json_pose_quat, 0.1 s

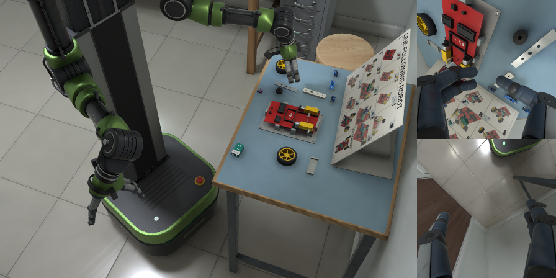R 395 -359 981, 0 0 -100, 17 99 0, 126, tips 0 -75 146, 12 74 147, -12 74 147. L 408 410 888, 49 -19 -85, -55 69 -47, 28, tips 0 23 129, 12 -22 130, -12 -22 131. Base. Camera 1031 -566 2059, -45 40 -80, 71 71 -5
{"right": {"position": [0.395, -0.359, 0.981], "rotation": [0.000, -0.086, -0.996, 0.001], "gripper": 0.126, "thumb": [0.000, -0.075, 0.146], "index": [0.012, 0.074, 0.147], "middle": [-0.012, 0.074, 0.147]}, "left": {"position": [0.408, 0.410, 0.888], "rotation": [0.203, -0.346, 0.898, -0.181], "gripper": 0.028, "thumb": [0.000, 0.023, 0.129], "index": [0.012, -0.022, 0.130], "middle": [-0.012, -0.022, 0.131]}, "base": [0.000, 0.000, 0.000]}

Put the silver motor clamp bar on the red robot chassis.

{"left": {"position": [0.402, 0.414, 0.888], "rotation": [0.229, -0.490, 0.814, -0.212], "index": [0.012, -0.021, 0.130], "middle": [-0.012, -0.022, 0.130]}}
